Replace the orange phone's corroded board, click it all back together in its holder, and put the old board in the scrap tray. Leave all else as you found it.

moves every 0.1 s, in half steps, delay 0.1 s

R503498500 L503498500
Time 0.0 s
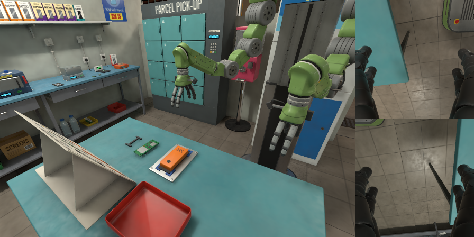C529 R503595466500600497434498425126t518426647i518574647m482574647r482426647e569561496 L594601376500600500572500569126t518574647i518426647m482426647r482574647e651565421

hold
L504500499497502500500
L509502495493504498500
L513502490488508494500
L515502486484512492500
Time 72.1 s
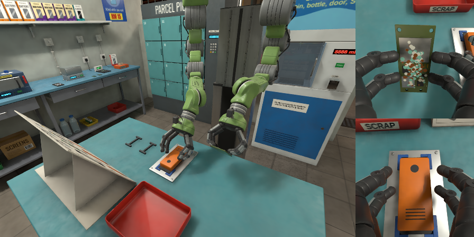C529 R489615382459571443419500558068t518458647i518542647m482541646r482459646e522560494 L533602367457570444421500561043t518529631i518471631m482471631r482529631e608562463

R478414560t500485500i500515500m500515500r500485500e501496557 L482398526
R475416570497500502500t500485500i500517500m500517500r500483500e503492563 L481392525500498500500e491484485
R470420573t500483500i500518500m500518500r500482500e504496538 L480394523e484486479
R470420573498500501500t500484500i500517500m500517500r500483500 L480396523502498499500
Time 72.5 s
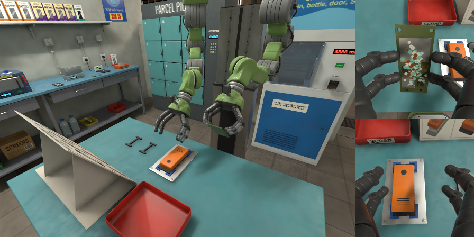C529 R485597392459570442418500558099t518442647i518557647m482557647r482443647e522558505 L530582371457570443420500560043t518529631i518471631m482471631r482529631e608557462

R470418573497500502500t500490500 L480396523502498499500
R472420575t500495500 L480396523
R472420575500502503500 L484408522500498500500
R472420572498502504500 L489432516
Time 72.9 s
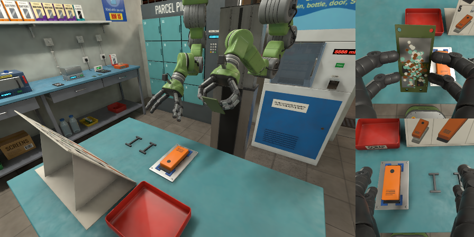C529 R479580407458568440418500558126t518426647i518574647m482574647r482426647e524556517 L525560376458570443419500559043t518529631i518471631m482471631r482529631e603552457

R475430562 L495460509e481496485
R483450546498500501500e511498517 Le488502491
R491470527e506504508
R496486511e501502502 L500500500
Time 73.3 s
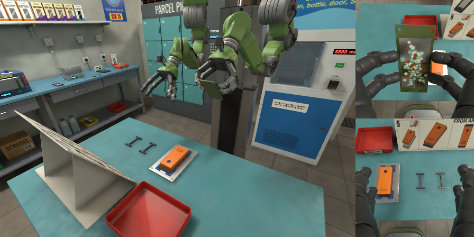C529 R474566420457567439418500558126t518426647i518574647m482574647r482426647e527554524 L524550378459570442419500558043t518529631i518471631m482471631r482529631e599550454

Re500500500
hold
hold
hold
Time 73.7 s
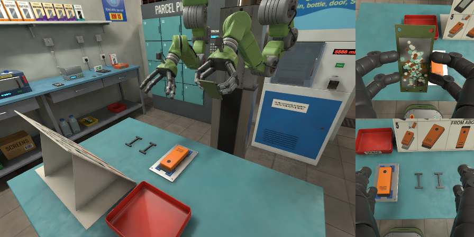C529 R473564421457567439418500558126t518426647i518574647m482574647r482426647e527554525 L523550378459571442419500558043t518529631i518471631m482471631r482529631e599550454

B501500500
B507501499
R501500502 B518502498
B530504497
B541505496
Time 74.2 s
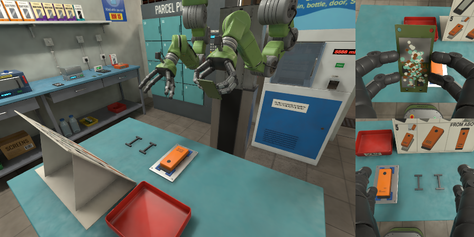C529 R472563419456566439419500558126t518426647i518574647m482574647r482426647e526554522 L522549376458570442419500559043t518529631i518471631m482471631r482529631e598550451

B549506495
B552506495
B551506495
B547506495
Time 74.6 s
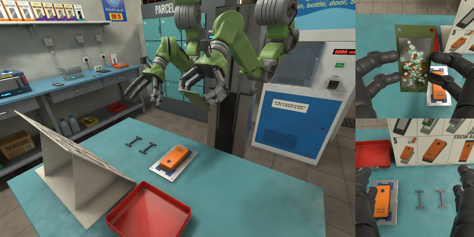C529 R459565400456567440420500559126t518426647i518574647m482574647r482426647e517554505 L508551356458571443420500560043t518529631i518471631m482471631r482529631e587550433

B540505496
B529504497
B517502498
hold
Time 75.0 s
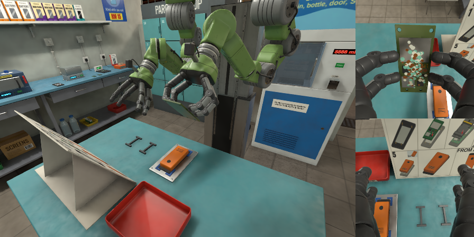C529 R450564388455567441420500560126t518426647i518574647m482574647r482426647e509554491 L499551343457571444420500561043t518529631i518471631m482471631r482529631e578550419

hold
hold
hold
hold
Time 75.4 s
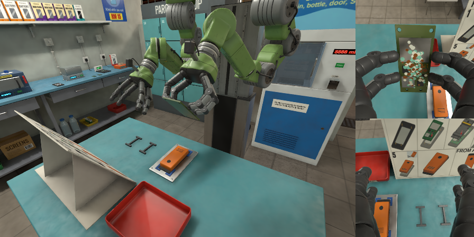C529 R451564389455566440420500560126t518426647i518574647m482574647r482426647e508554490 L500550345457570443420500561043t518529631i518471631m482471631r482529631e578550417

hold
hold
hold
hold
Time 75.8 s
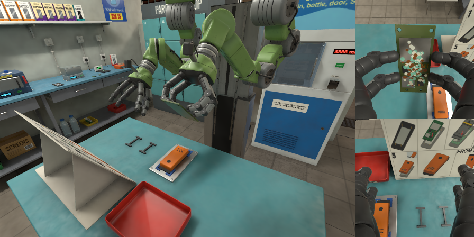C529 R450564388455567441420500560126t518426647i518574647m482574647r482426647e508554490 L499551343457571444420500561043t518529631i518471631m482471631r482529631e577550417

hold
L482498486
L458500465
L435502444
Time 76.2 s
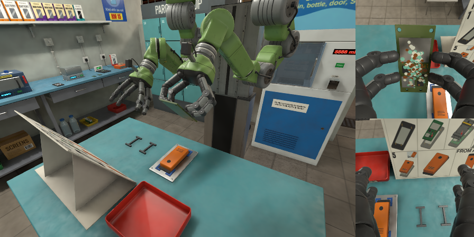C529 R451564389455566440420500560126t518426647i518574647m482574647r482426647e508554490 L497550341457570444420500561043t518529631i518471631m482471631r482529631e576549416

L423506436
L423522436502500499500
L432538444503500498500
L450556458514498492500
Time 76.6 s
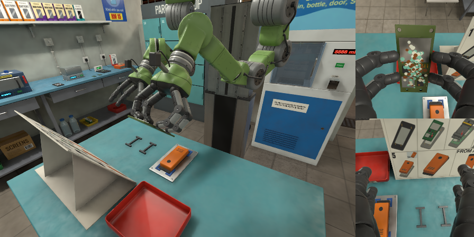C529 R450564388455567441420500560126t518426647i518574647m482574647r482426647e508554490 L481554328458572445420500561043t518529631i518471631m482471631r482529631e562546405

L466572473523498485500
L483586485527498482500
L492598493528498481500
L498604497528498481500
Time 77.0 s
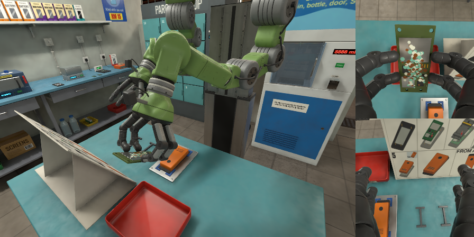C529 R450564389455567440420500560126t518426647i518574647m482574647r482426647e508554490 L474571323469585457419500559043t518529631i518471631m482471631r482529631e552543397

L499604498528498481500
L502604499528498481500
L502604499527498479500
Re499498498 L499606498527498479500e452490451
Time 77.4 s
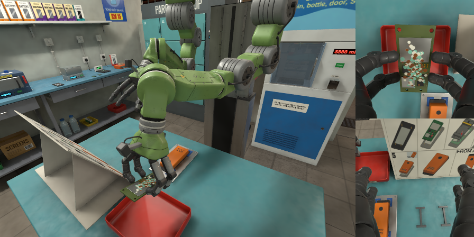C529 R450564388455567441420500560126t518426647i518574647m482574647r482426647e508554490 L474594323483596476418500558043t518529631i518471631m482471631r482529631e545541389

L499602498527498482500
L499588498523498485500
L499574498519498488500
L500560500514498492500
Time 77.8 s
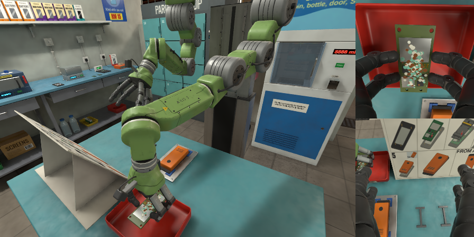C529 R450564388455567441420500560126t518426647i518574647m482574647r482426647e508554490 L474616323497600495418501557043t518529631i518471631m482471631r482529631e534537378

L503544500506498495500
L504532502502500499500
L502528503
L501520502t500497499i500505498m500505498r500496498
